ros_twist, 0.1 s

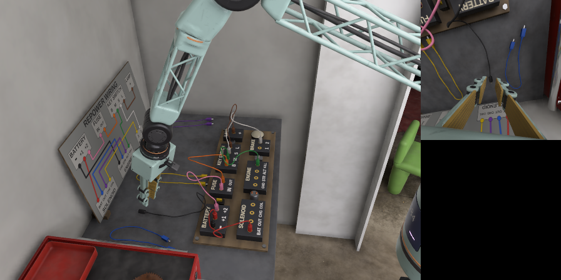R 949 -89 108, 28 -7 -96, 36 93 3, 29. Base. Camera 528 738 1027, 17 -77 -61, -98 -18 -6

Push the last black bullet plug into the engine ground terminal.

twist: {linear: {x: 0.019, y: 0.009, z: -0.118}, angular: {x: -0.09, y: 0.08, z: 0.18}}
gripper: {position: 0.029}
cmd_vel: {linear: {x: 0.000, y: 0.000}, angular: {z: 0.00}}
